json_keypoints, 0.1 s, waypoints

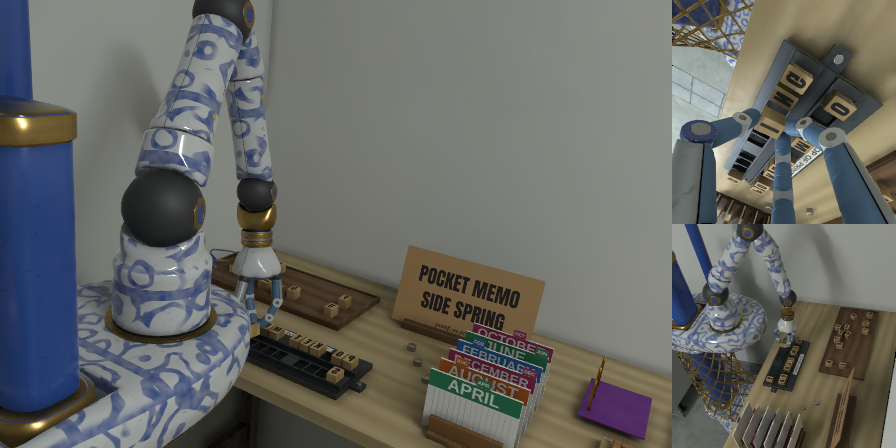R 336 27 61, -10 -15 -98, 99 -2 -10, 21, tips 0 -37 147, 9 3 147, -8 3 147. Base. Camera -536 -602 611, 84 46 -30, 51 -86 10
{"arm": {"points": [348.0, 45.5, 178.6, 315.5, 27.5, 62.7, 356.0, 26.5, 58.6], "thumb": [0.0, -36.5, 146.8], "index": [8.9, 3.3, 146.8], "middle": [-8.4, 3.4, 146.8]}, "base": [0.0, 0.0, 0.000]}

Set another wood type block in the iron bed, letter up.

{"arm": {"points": [347.3, 45.3, 178.7, 322.0, 27.1, 62.1, 348.2, 26.5, 59.5], "thumb": [0.0, -29.2, 144.9], "index": [8.0, -1.4, 145.2], "middle": [-7.4, -1.2, 145.3]}, "base": [-0.1, 0.1, 0.000]}
